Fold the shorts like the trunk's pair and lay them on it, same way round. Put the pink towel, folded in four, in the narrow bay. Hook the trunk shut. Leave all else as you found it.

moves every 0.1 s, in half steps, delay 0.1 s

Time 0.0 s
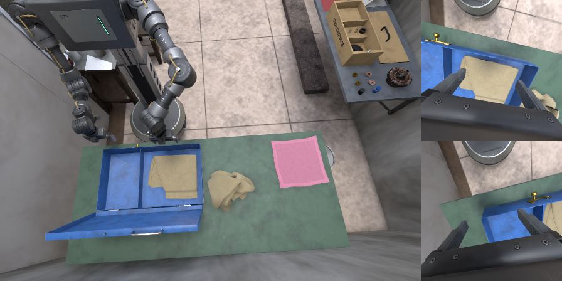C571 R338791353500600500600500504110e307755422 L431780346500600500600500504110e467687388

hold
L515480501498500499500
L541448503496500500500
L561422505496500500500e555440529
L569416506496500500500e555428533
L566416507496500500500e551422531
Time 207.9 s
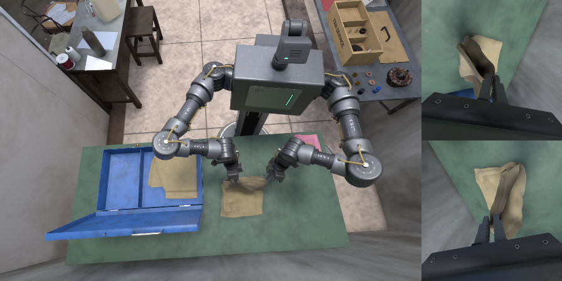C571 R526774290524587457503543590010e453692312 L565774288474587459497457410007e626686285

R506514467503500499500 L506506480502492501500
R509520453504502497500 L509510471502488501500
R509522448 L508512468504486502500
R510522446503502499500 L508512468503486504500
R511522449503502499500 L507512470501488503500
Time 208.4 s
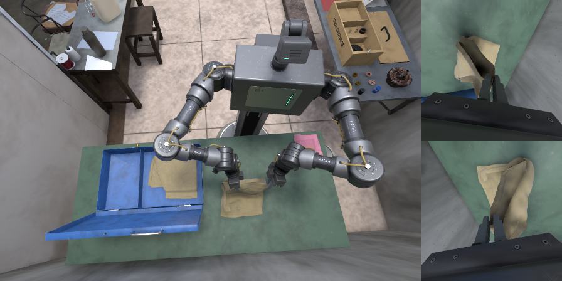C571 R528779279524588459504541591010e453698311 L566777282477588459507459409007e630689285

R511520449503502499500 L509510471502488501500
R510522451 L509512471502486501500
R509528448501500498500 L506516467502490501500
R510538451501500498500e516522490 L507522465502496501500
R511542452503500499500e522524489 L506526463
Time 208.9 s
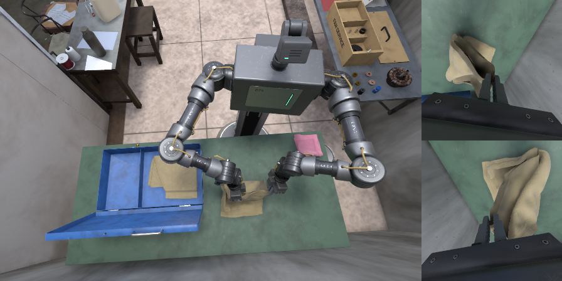C571 R530785267524589461505539592010e456702309 L568780275480589458514461409007e633692284

R511544452e526528489 L508528463
R511544452 L508528463502500501500
R511544452500500500500 L505528464
R509532466 L502518474
L502508488
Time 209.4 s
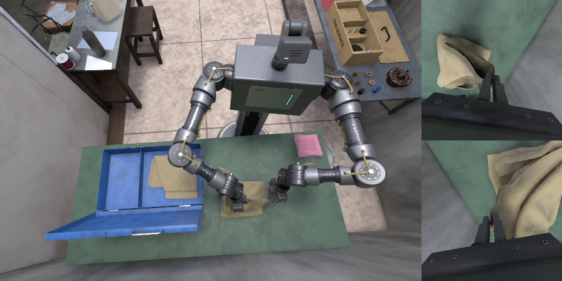C571 R533796255525589462505538592010e465711306 L569788265480589460514462408007e638700284

R499502497500500500500
hold
hold
hold
hold
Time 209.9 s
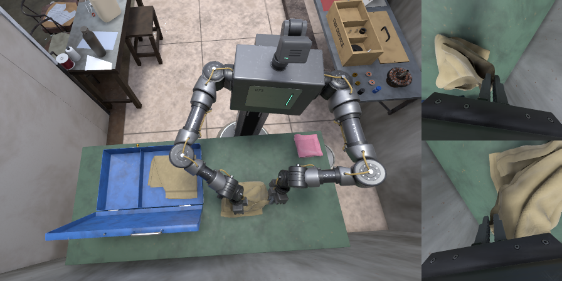C571 R533797254525589462505538592010e465711306 L569788265480589460514462409007e639700284

hold
hold
R499508497500498500500 L500514491500502500500
R499516493500496500500 L502530479500504500500
R499524488502494501500 L504540471500504500500e509526500
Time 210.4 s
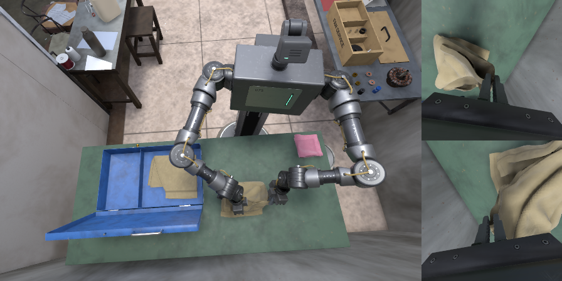C571 R533798254525589463504538593010e465711306 L569790264479589460513462408007e639700284

R499522484 L505540469500504500500e506522501
R498522486499494502500 L505540469500506500500
R498520490499494502500 L504538471500506500500
R498522490500494500500 L503538472501506498500
R499522488500496500500 L503538472
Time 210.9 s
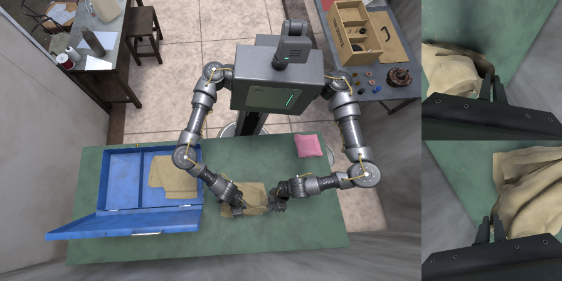C571 R533803251526590464499537593010e467715306 L570800256478590462509463408007e640707285

R498522487500494500500 L504540471500504500500
R498524487 L504540471500504500500
R498530486502498501500 L504540475500504500500
R502538483504498502500 L501542480502502501500
R503544481504500500500 L502546483504500500500
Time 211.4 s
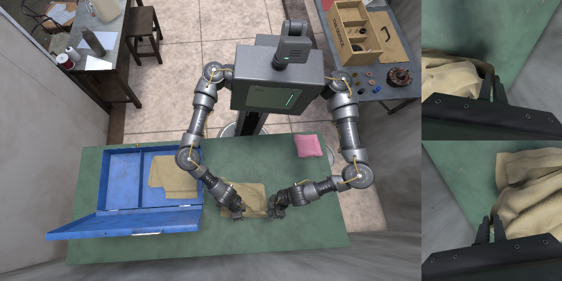C571 R532810247527590466496536593010e470719306 L571810249477590463505463407007e639714286

R501546480504500500500 L501544480504500500500
R500546482504500500500 L501544480504500500500e478524502
R499544484504500500500 L500544482504500500500
R500540487504500500500 L500540487504500500500
R500536491506500501500 L500536491506500501500
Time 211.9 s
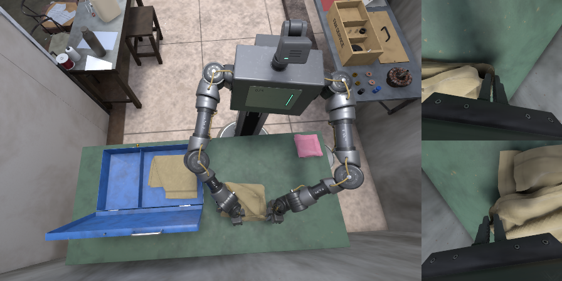C571 R533823242527592471495532595010e481727305 L571822244477592468505468405007e634723287

R501532494506500501500 L501532494506500501500
R502530496506500501500 L502530496506500501500
R500520496 L501520498504500500500
R499508497502502501500
hold
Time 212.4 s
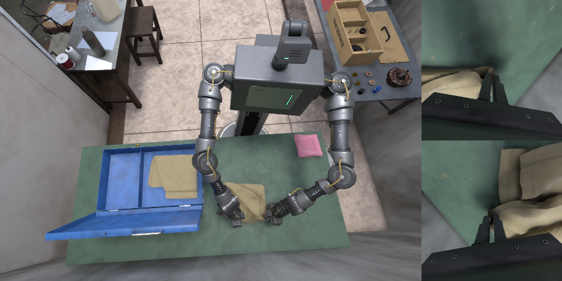C571 R533828241526593474495528596010e488731305 L571828243476593472505472404007e632727288

L500500500
hold
hold
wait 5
R500500500500500500517 L500500500500500500520
hold
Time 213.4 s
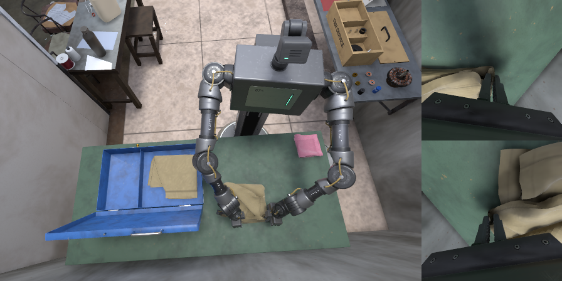C571 R533828241526593474495528596010e488731305 L571828243477593472505472404007e631727288

hold
hold
hold
hold
hold
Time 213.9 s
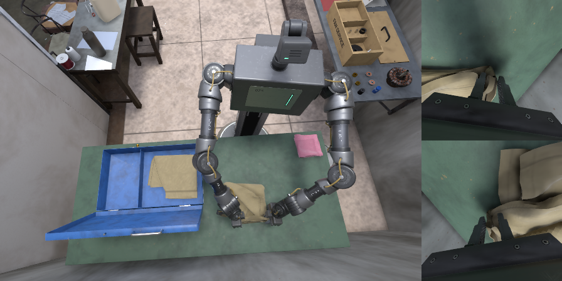C571 R533828241526593474495528596027e488731305 L571828243477593472505472404027e631727288

hold
hold
hold
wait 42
R500500491 L501500489
R501500480 L501500480
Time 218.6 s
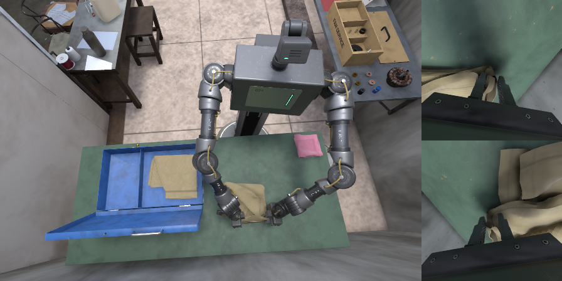C571 R533828241526593474495528596027e488731305 L571828243477593472505472404027e631727288

R502502474 L500500473
R501500471 L501500471
R502498470497500501500 L502500470498500499500
R501496467494500499500 L500498469494500499500
R501498467494500499500 L501496467492500498500
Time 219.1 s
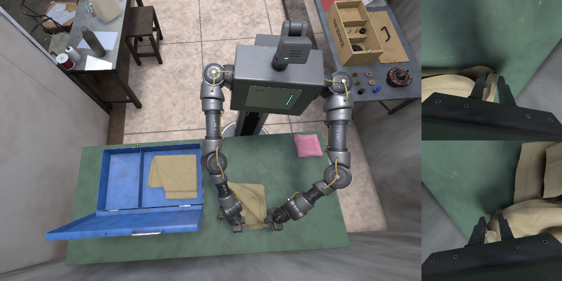C571 R533828234526593474495528596027e498733305 L572828236477593471505472404027e628728288

R500494469494500499500 L502492470493500501500
R502468483495500502500 L501466485496500500500
R501438498495500502500 L501438498496500500500e525450486
R499416506496500500500 L497420505496500500500e531436484
R496416516 L502420514
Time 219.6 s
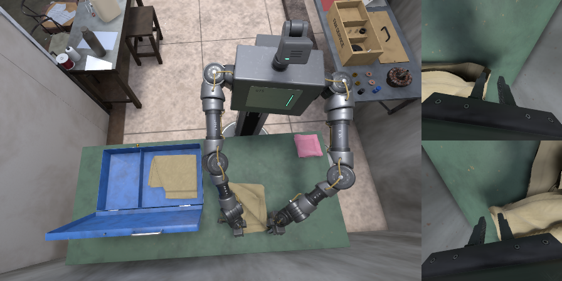C571 R534820229526592469495533594027e498730304 L572820231477591467505467406027e628724287

R496430538505506503500e434438493 L517430536504498497500
R496444563511514508500 L539444559512498495500
R497450580514518512500 L548450572515498492500
R495450583516518513500 L551450576515498492500
R493450582517518511500 L546450576515498492500e544448502
